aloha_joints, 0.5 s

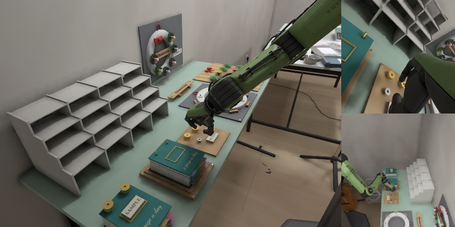R joints -13 39 96 -92 83, 301 -487 59, -24 -3 -97, 15 -99 0, 16, tips 17 25 106, 17 69 108, 6 44 74, -10 40 67. Torso joints 846. Base. Camera 729 -47 518, -48 -70 -53, -80 60 -5
[-0.229, 0.673, 1.684, -1.603, 1.446, 0.17, 0.017, 0.025, 0.106, 0.017, 0.069, 0.108, 0.006, 0.044, 0.074, -0.010, 0.040, 0.067, 0.846, 0.000, 0.000, 0.000]

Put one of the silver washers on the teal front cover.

[-0.238, 0.673, 1.674, -1.591, 1.539, 0.16, 0.017, 0.026, 0.106, 0.017, 0.069, 0.108, 0.006, 0.044, 0.075, -0.010, 0.040, 0.066, 0.846, 0.000, 0.000, 0.000]
